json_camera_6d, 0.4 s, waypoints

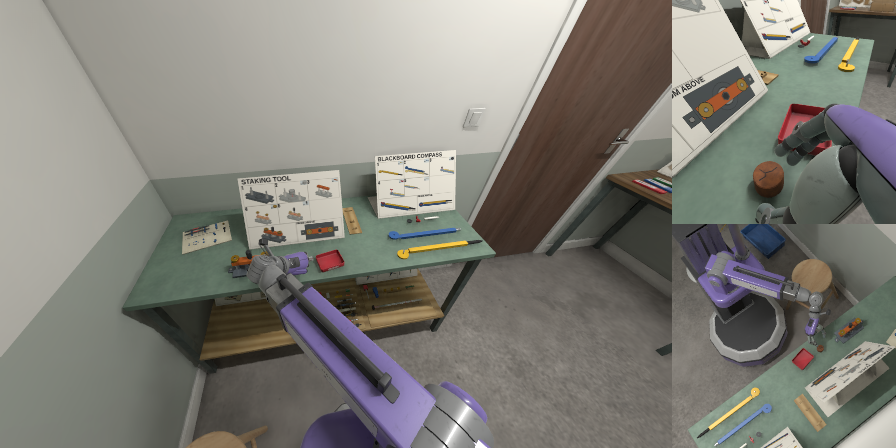R -149 139 886, -19 22 96, 95 -20 24, 49, tips 14 15 122, 24 79 123, 6 79 123, -8 31 78, -18 32 70. Base. Head -10 41. Camera 1544, 0 -76 -66
{"arm": {"position": [-0.149, 0.139, 0.886], "rotation": [-0.247, -0.953, 0.174, 0.950, -0.203, 0.236], "gripper": 0.049, "thumb": [0.014, 0.015, 0.122], "index": [0.024, 0.079, 0.123], "middle": [0.006, 0.079, 0.123], "ring": [-0.008, 0.031, 0.078], "little": [-0.018, 0.032, 0.070]}, "base": [0.000, 0.000, 0.000], "head": [-0.175, 0.715]}

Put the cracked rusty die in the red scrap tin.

{"arm": {"position": [-0.135, 0.142, 0.919], "rotation": [-0.248, -0.952, 0.179, 0.951, -0.204, 0.234], "gripper": 0.049, "thumb": [0.014, 0.015, 0.122], "index": [0.024, 0.079, 0.123], "middle": [0.006, 0.079, 0.123], "ring": [-0.008, 0.031, 0.078], "little": [-0.018, 0.032, 0.070]}, "base": [0.000, 0.000, 0.000], "head": [-0.175, 0.714]}
